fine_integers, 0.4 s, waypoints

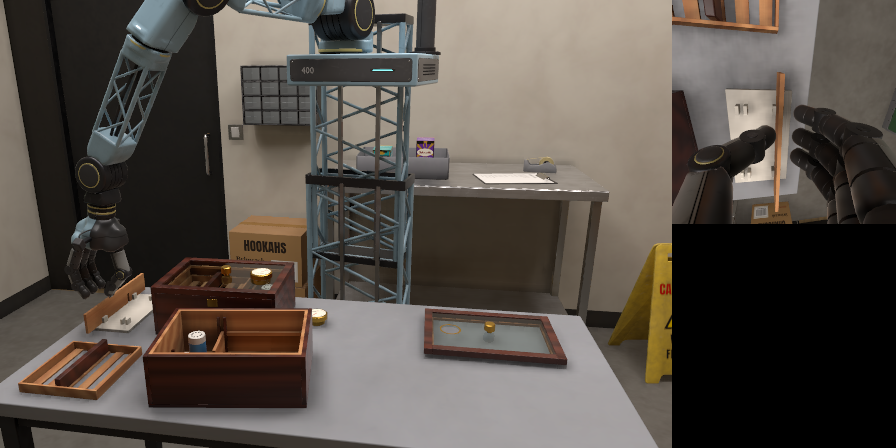R 614 -411 896, 3 -14 -99, 19 -97 15, 19, tips 0 -22 176, 30 20 178, 0 20 178, -30 20 178. Base. Camera 1521 530 1394, -90 -34 -28, -35 94 0
61437,-41074,89605,29823,2833,254,1871,0,-2194,17611,3034,1981,17841,0,2007,17809,-3034,1973,17827,0,0,0

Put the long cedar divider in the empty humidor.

61188,-41129,86008,29820,2833,268,1649,0,-1994,17611,3034,1681,17841,0,1807,17809,-3034,1773,17827,76,-1,-4
